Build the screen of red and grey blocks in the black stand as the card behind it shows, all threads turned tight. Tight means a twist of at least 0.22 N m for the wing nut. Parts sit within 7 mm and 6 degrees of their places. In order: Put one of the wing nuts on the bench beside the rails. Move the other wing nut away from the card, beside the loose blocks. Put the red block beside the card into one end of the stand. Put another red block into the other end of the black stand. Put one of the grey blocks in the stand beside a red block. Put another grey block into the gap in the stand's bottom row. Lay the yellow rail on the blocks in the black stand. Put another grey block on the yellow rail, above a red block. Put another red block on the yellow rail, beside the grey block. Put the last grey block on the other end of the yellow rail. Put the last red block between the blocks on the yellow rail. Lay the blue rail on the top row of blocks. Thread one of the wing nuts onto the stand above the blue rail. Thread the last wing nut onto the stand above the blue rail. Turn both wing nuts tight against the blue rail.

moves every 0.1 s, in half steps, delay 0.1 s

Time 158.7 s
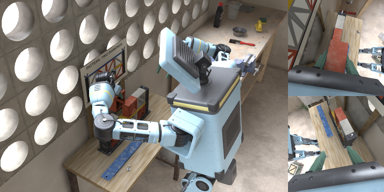C539 R533790662461582458427500568068e629763689 L469786606528585545585501447050e459751505

L510548526502502497500e500526520
L503528510
L500512503
hold
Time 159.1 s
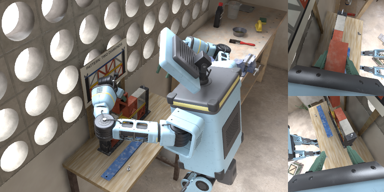C539 R533790662461582458427501568068e629764689 L471793610530584546584500446050e459754508

L500498500
hold
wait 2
L501504498
L501510498
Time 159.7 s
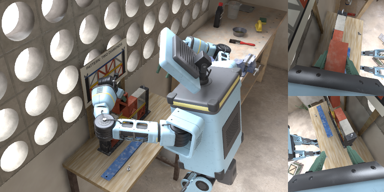C539 R533790662461582458427501568068e629764689 L471794610529584546584500446050e459755508

L498516499
L498518499
L500530500
L500538500
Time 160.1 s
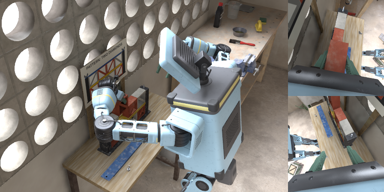C539 R533790662461582458427501568068e629764689 L471799610529584546584500446050e459757508

L501542498
L501542498
L500542500
L500542500
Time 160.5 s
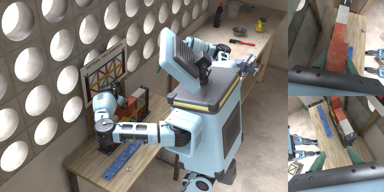C539 R533790662461582458427501568068e629764689 L471808610529584546584500446050e459761508

L500538500
L500532497
L501518498
L500506500
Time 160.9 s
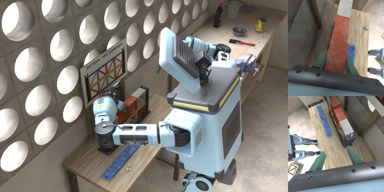C539 R533790662461582458427501568068e629764689 L471816610530584546584500446050e460766508

L500498500
hold
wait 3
L500504500
L500512500
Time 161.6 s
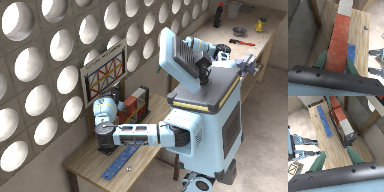C539 R533790662461582458427501568068e629764689 L471817610530584546584500446050e460767508

L501514498
L498510499
L498506499
hold
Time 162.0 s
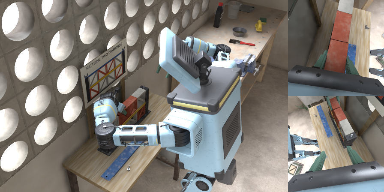C539 R533790662461582458427501568068e629764689 L471820610529584546584500446050e460768508

hold
hold
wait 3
L503502500500500500518
hold
